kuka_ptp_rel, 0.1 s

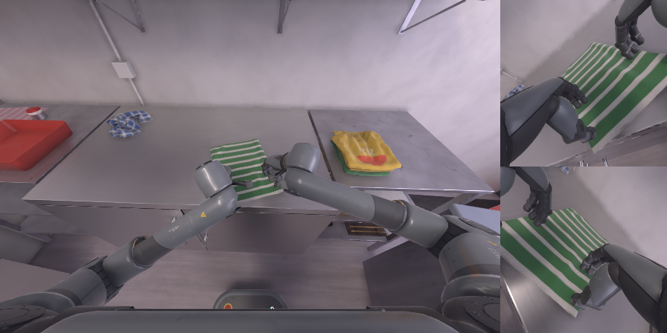R joints 33 53 -52 125 32 -69 48, 518 -83 44, -2 -1 -100, 91 41 -2, 51, tips 17 13 124, 27 81 125, 6 81 125, -16 81 121. L joints 17 31 -46 128 1 -97 61, 474 86 44, -1 1 -100, -100 -9 1, 51, tips 17 -13 124, 27 -81 125, 6 -81 125, -16 -81 121. Torso joints 672. Base. Head 0 49. Camera 128 0 554, 66 0 -75, 0 -100 0

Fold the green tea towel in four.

R: PTP_REL {A1 0.02, A2 -0.15, A3 -0.05, A4 -0.21, A5 0.09, A6 -0.14, A7 0.16}
R: GRIP(51.0)
L: PTP_REL {A1 -0.22, A2 -0.10, A3 -0.27, A4 -0.05, A5 -0.30, A6 -0.04, A7 0.30}
